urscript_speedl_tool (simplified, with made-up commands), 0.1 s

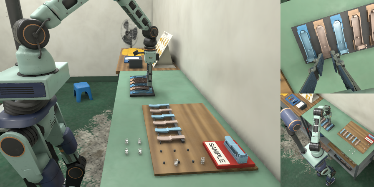R 53 376 1112, 0 100 0, -4 0 100, 25. Base. Camera 435, 0 38 93, 100 0 0

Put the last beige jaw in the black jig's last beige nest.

speedl(in_tool([0.000, 0.002, 0.010, 0.00, 0.00, 0.00]), a=5)
rq_move(255)
set_base([0.000, 0.000, 0.00])
